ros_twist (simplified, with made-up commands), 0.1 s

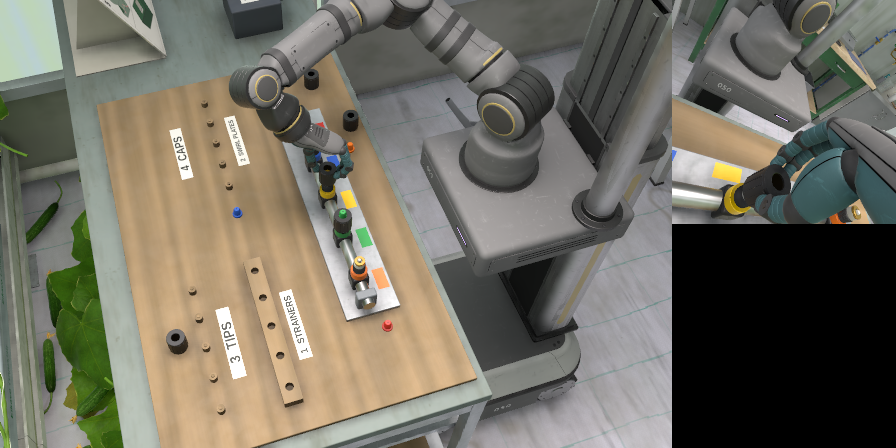R 393 -10 124, -1 0 -100, -88 48 1, 24, tips 13 21 104, 20 58 105, 6 57 105. Base. Camera 626 767 1135, -17 -54 -82, -95 30 0

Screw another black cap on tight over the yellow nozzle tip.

twist: {linear: {x: 0.000, y: 0.002, z: -0.025}, angular: {x: 0.00, y: 0.00, z: 0.00}}
gripper: {position: 0.009}
thumb: {thumb_x: 0.000, thumb_y: 0.000, thumb_z: 0.000}
index: {index_x: 0.000, index_y: 0.000, index_z: 0.000}
middle: {middle_x: 0.000, middle_y: 0.000, middle_z: 0.000}
cmd_vel: {linear: {x: 0.000, y: 0.000}, angular: {z: 0.00}}
